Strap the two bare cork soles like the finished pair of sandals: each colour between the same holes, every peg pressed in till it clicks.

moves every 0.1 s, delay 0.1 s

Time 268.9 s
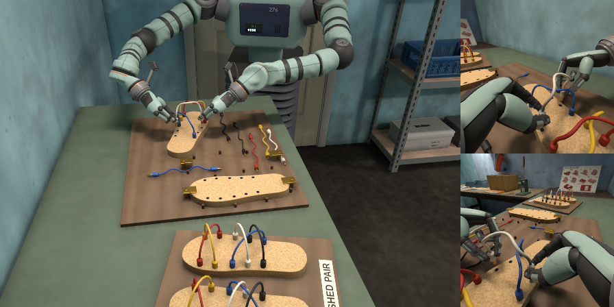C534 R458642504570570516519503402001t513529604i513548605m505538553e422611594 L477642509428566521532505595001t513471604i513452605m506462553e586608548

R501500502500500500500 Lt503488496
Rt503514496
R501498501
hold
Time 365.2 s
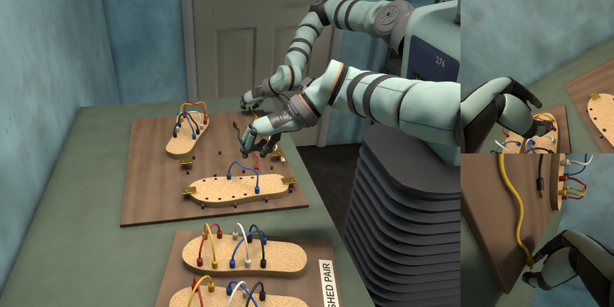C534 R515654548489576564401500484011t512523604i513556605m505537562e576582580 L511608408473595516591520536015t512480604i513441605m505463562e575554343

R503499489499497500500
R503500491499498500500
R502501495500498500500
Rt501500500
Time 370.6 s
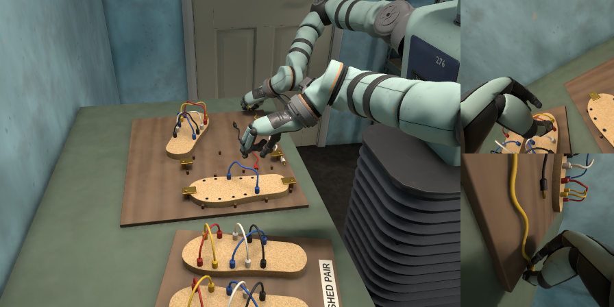C534 R515655550488576564402500481004t513527605i513551606m505536562e577582581 L511608408473595516591520536015t512480604i513441605m505463562e575554343

Rt500501500i500495500
Rt500506498i500493497m500500499
Rt501512496i502489495m500500497
Rt502516494i503486493
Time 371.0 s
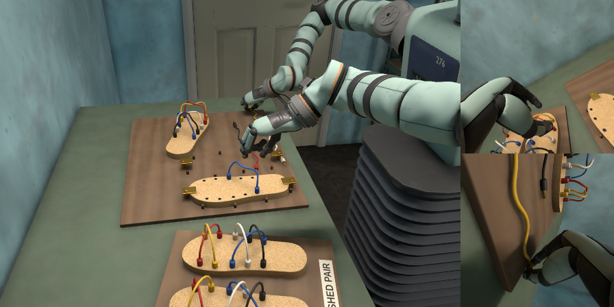C534 R515655550488576564402500481002t513528605i513548606m505536562e577582581 L511608408473595516591520536015t512480604i513441605m505463562e575554343

Rm500500497
Rt501515495m500500497
Ri501485494
Rm500500497
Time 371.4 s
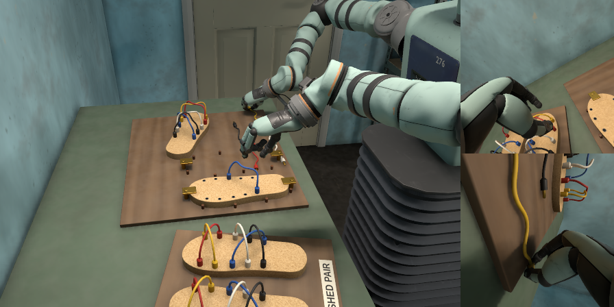C534 R515655550488576564402500481000t513529604i515548605m506536558e577582581 L511608408473595516591520536015t512480604i513441605m505463562e575554343

hold
R501496499
R501493499m500500498
R501489500
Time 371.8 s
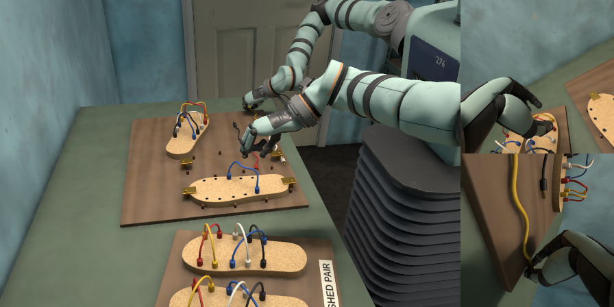C534 R515654549488576564402500481000t512529604i513548605m506537556e577581581 L511608408473595516591520536015t512480604i513441605m505463562e575554343

R501486500
R501486499m500501498
R501488499
R501492500
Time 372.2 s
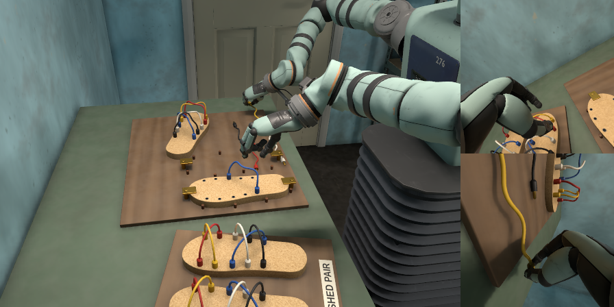C534 R515649550488576564402500481001t512529604i513548605m506537553e578578582 L511608408473595516591520536015t512480604i513441605m505463562e575554343

R501495500
hold
hold
hold
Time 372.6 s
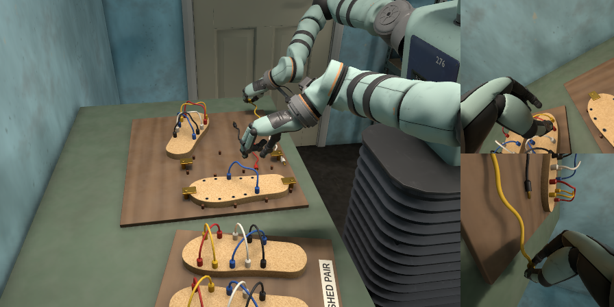C534 R515648550488576564402500481001t512529604i513548605m506538553e579578582 L511608408473595516591520536015t512480604i513441605m505463562e575554343

R501498499
R501496499
R501491498
R502485496
R503478493499500500500
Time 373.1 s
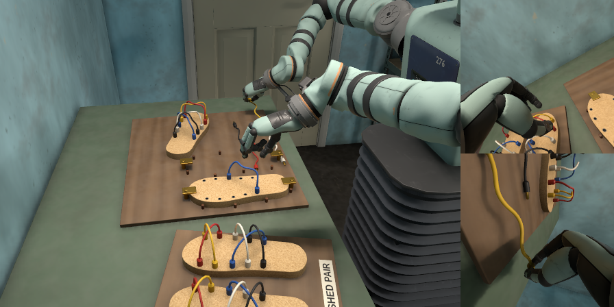C534 R515646549488576564402500481001t512529604i513548605m506538553e579576582 L511608408473595516591520536015t512480604i513441605m505463562e575554343

R503472490498500500500e499485499
R504469486497501499500
R505466484496501499500
R504467482494501499500
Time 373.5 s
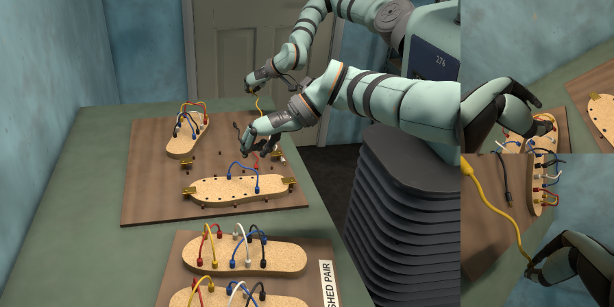C534 R517634544489579561402500482001t512529604i513548605m506538553e579569582 L511608408473595516591520536015t512480604i513441605m505463562e575554344

R501469480493502499500
R498473476492502498500
R496479473491502498500
R493484470491502499500
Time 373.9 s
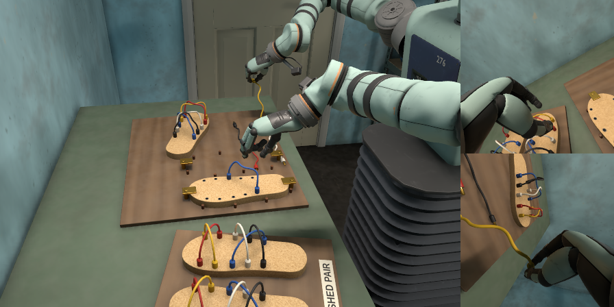C534 R517622534492585551401500484001t512529604i513548605m506538553e575566580 L511608408473595516591520536015t512480604i513441605m505463562e575554344

R490487467492502499500
R489490465492502499500
R488491464491502499500
R488491465491502499500t503515495
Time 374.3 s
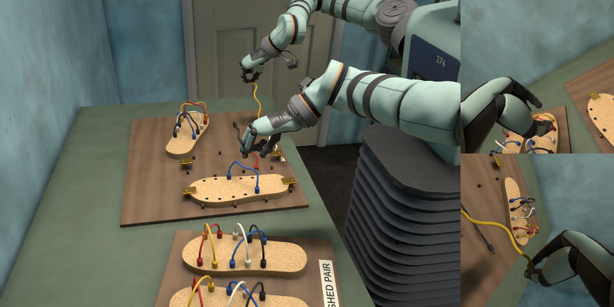C534 R512617519495592540401500487001t512529604i513548605m506538553e564570572 L511608408473595516591520536015t512480604i513441605m505463562e575554344

R488491465491501500500
R488492465491501500500
R489492465491502499500
R489492465491502500500
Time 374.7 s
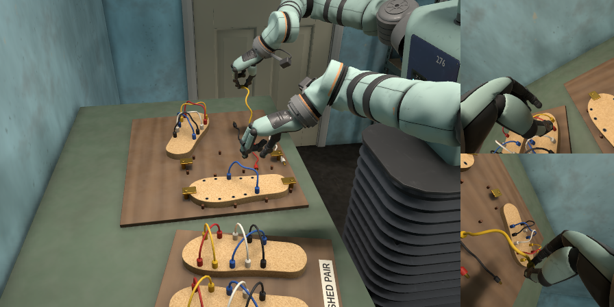C534 R506614502498596527401501490001t513529604i513548605m506538553e554572563 L511608408473595516591520536015t512480604i513441605m505463562e575554344

R488492465491502500500
R488491465491502500500
R489491465491501500500
R489492465491501500500
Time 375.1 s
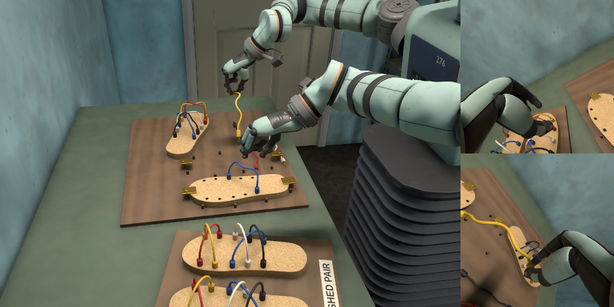C534 R500611486500599514400501493001t513530604i513548605m506538553e546573552 L511608408473595516591520536015t512480604i513441605m505463562e575554344

R489492465491502500500
R489492465491502500500
R488492466491502500500 L500498501
R488492466491502501500 L494498504
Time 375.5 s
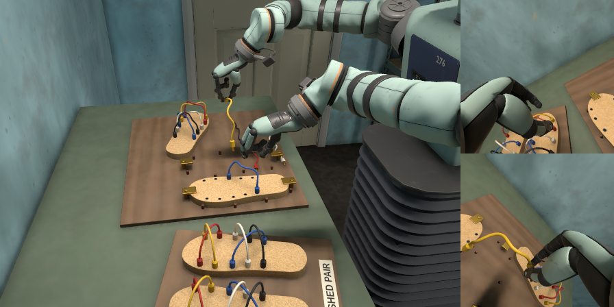C534 R495608470501600501400501496001t513530604i513548605m506538553e541574540 L511608408473595516591520536015t512480604i513441605m505463562e575554344

R489492467491501501500 L487498507
R490493469492501500500 L478499511
R491493472493502500500 L472499515
R493494479494501501500 L470498516500500501500
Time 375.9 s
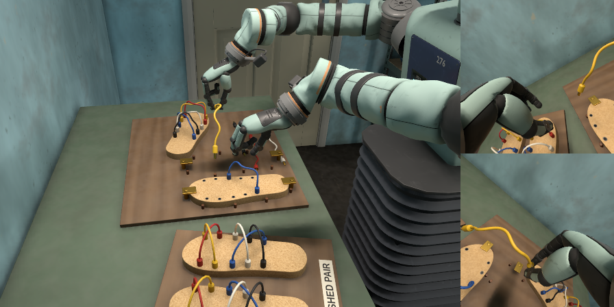C534 R489606455501599489400501498001t513530604i513548605m506538553e537575528 L503608412473595516591520536015t512480604i513441605m505463562e569556350

R495495485495501501500 L470498515
R498497491 L477498512
R500498496498500501500 L485498509
L493498505
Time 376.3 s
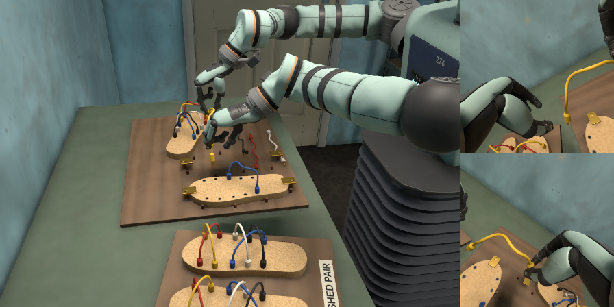C534 R487605448501599483400501500001t513530604i513548605m506538553e537576525 L491608418473595516591520536015t512480604i513441605m505463562e563558357

hold
hold
hold
R501498500 L501498500
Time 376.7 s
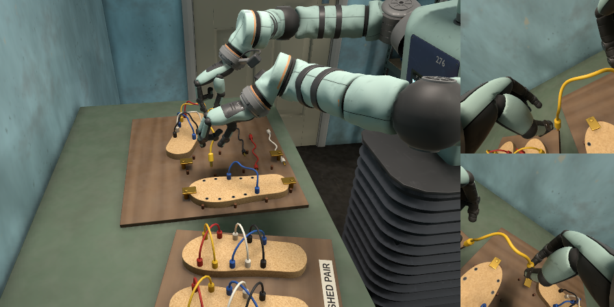C534 R487605448500598482400500500001t513530604i513548605m506538553e537576525 L490608418473595516591520536015t512480604i513441605m505463562e563558357

hold
hold
hold
hold
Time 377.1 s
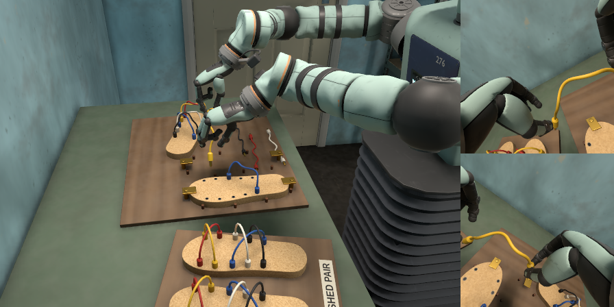C534 R487605448500598483400500500001t513530604i513548605m506538553e537576525 L489608418473595516591520536015t512480604i513441605m505463562e563558357

hold
hold
hold
L501503501500500499500
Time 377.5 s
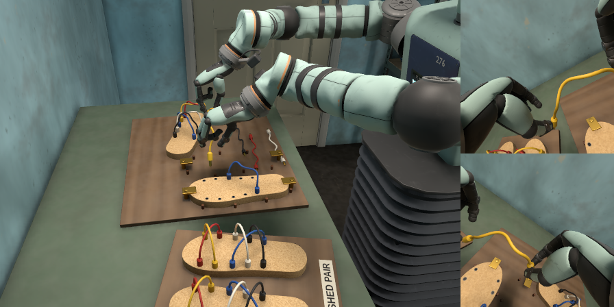C534 R487605448500598483400500500001t513530604i513548605m506538553e537576525 L490608418473595516591520536015t512480604i513441605m505463562e563558357

L500508501501500498500
L498512501501501497500
L498515501501501498500t501497500i500502500e496507504
L499512501501500499500
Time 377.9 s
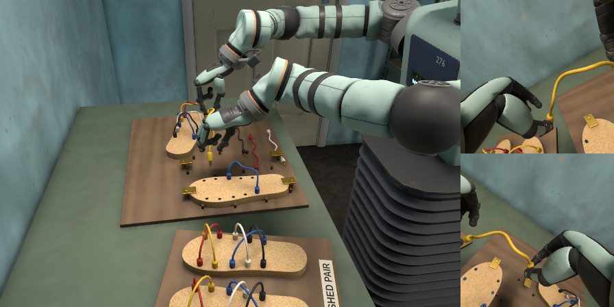C534 R487605448500598483400500500001t513530604i513548605m506538553e537576525 L489612419476596517592517535015t512480604i513442605m505463562e562561358

L500506501t501492499i501507499m500500499
L500501501t500499500i500501500m500501500
Rt501514495 L501499501t500495499i500505499
Lt499502500i499499500m500500501
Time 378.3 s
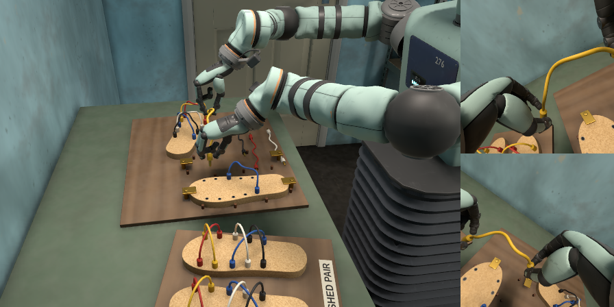C534 R487604448500598483400500500001t513530604i513548605m506538553e537576525 L488615419477596518592516536008t513475604i513446605m505463562e561562359

hold
Li500498501
hold
hold
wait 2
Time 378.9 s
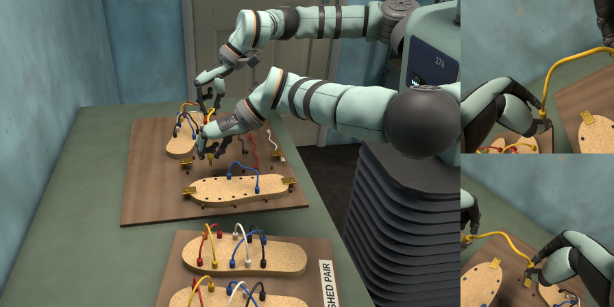C534 R487605448500598483400500500001t513530604i513548605m506538553e537576525 L488615419477596518592516536010t512477604i513445606m505463562e561562359

L501497500
hold
hold
Lt500498501i500504500
Lt500496501i500506500
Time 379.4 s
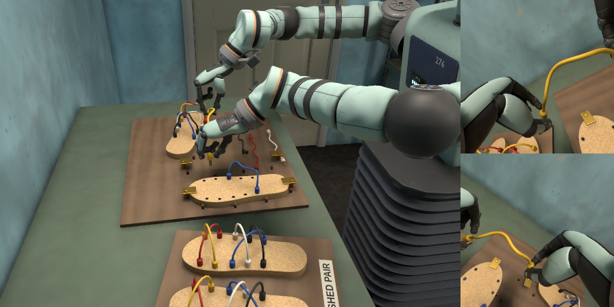C534 R487605448500598483400500500001t513530604i513548605m506538553e537576525 L488615419477596518592516536009t512476604i513445606m505463562e561561359

Lt500495500i500506500
Lt500494500i500506500
Lt500494500i501506500
Lt501498499i501504499
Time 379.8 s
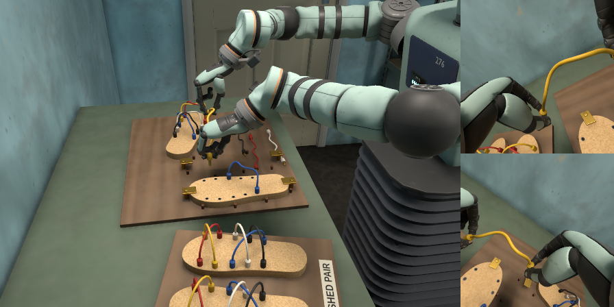C534 R487605448500598483400500500001t513530604i513548605m506538553e537576525 L488615419477596518592516536002t512472605i513451606m505463563e561561359

Lt501493497i502508496m500500499
Lt501488495i502513494m500500497
Lt501485495i502513495
Lm500500497
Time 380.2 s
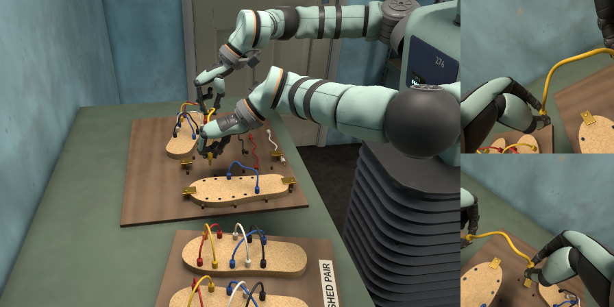C534 R487605448500598483400500500001t513530604i513548605m506538553e537576525 L488615419477596518592516536001t512471604i513453605m505463560e561561359

Lt501491497i501509497m500500497
R502502501498500500500 L501501501502501500500t501495498i500506498
R502508501495500500500 L501505501504501500500i501506498m500500497
R502517500490500499500 L500511502508502500500
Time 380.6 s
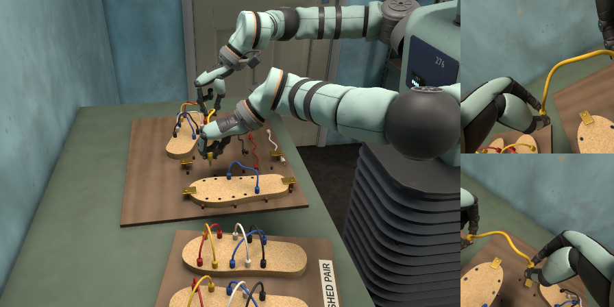C534 R487607448500598479400500499001t513530604i513548605m506538553e537578526 L488616419477595521592515535001t512472604i513452605m505463557e562563358

R502524501485500499500 L499516503512502501500m500500498
R503528501483500499500 L498519503514502501500
R503529500482500499500 L498520503514503500500
R503530500482501499500 L499520503514503501500t502493498m500500499
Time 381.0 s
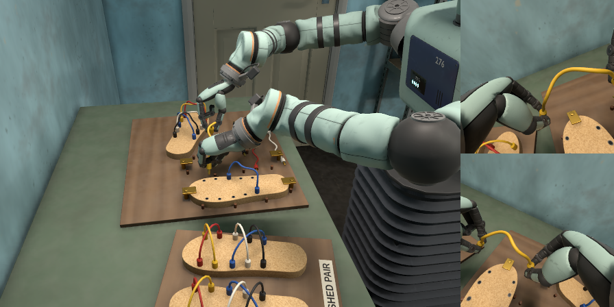C534 R488619447502590456400502499001t513530604i513548605m506538553e541592534 L487625421478589540594508534001t512472604i514452605m505463555e564572354

R503531501482501499500 L499520503515502501500
R503532500481500499500 L498521503515502500500
R503531500482500499500e519532509 L498521504515502500500
R503529500484501500500e518527506 L499520504513501501500
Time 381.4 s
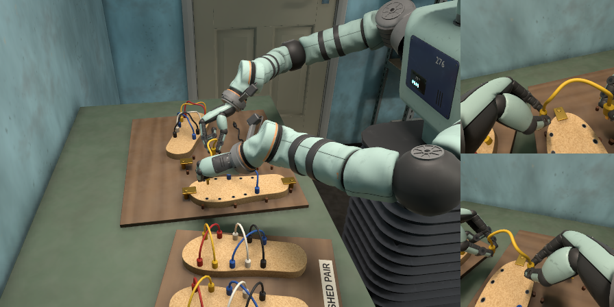C534 R489633446504574433400504499001t513530604i513548605m506538553e549607540 L485635423479578560595501532001t513472604i514452605m505463555e566583352

R503526500486501500500 L499519503511501501500
R503521500491500499500 L500516502507501500500
R502514500496500500500 L501511501504500500500
R501507500 L501506500t501494499
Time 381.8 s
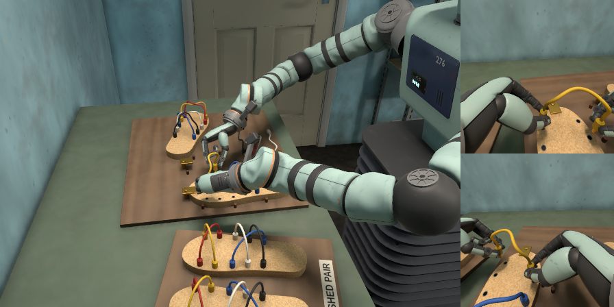C534 R489643446503564423400504499001t513530604i513548605m506538553e555615541 L485642425479570569595498531001t513472604i514452605m505463555e568591352

R501502500499500500500 L501502500
R501500500
L501499500
hold
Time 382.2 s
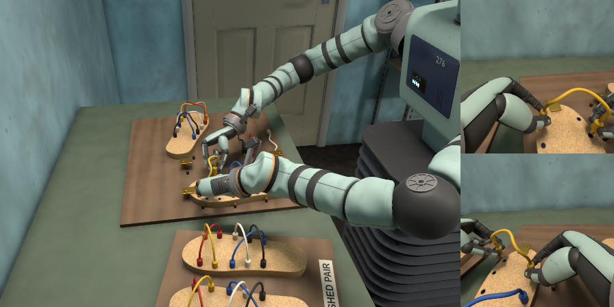C534 R489644446503563422400504499001t513530604i513548605m506538553e555616540 L485643424479570569595498531002t513472605i514452605m505463555e568592352

hold
L501499501
R502499500i502486495 L501500502
R502501500 L501502502
R501502500 L501503501
